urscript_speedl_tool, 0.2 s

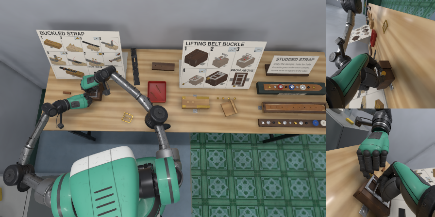R -410 1087 420, -25 97 -5, -95 -26 -19, 0, tips 21 44 81, 17 50 125, 6 43 74, -10 40 66, -22 38 60. L -417 1094 376, 6 79 61, -100 7 1, 3, tips 14 -34 124, 16 -60 126, 7 -45 63, -10 -42 56, -22 -42 51. Base. Camera 1149, 1 96 28, 100 -1 0

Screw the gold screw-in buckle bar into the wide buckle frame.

speedl(in_tool([0.000, 0.000, 0.000, 0.00, 0.00, 0.00]), a=5) # right
rq_move(255) # right
set_thumb([0.000, 0.000, 0.000]) # right
set_index([0.000, 0.000, 0.000]) # right
set_middle([0.000, 0.000, 0.000]) # right
set_ring([0.000, 0.000, 0.000]) # right
set_little([0.000, 0.000, 0.000]) # right
speedl(in_tool([0.011, -0.001, -0.041, 0.00, 0.00, 0.00]), a=5) # left
rq_move(244) # left
set_thumb([0.000, 0.010, 0.002]) # left
set_index([-0.002, -0.010, 0.003]) # left
set_middle([0.000, 0.000, 0.000]) # left
set_ring([0.000, 0.000, 0.000]) # left
set_little([0.000, 0.000, 0.000]) # left
set_base([0.000, 0.000, 0.00])
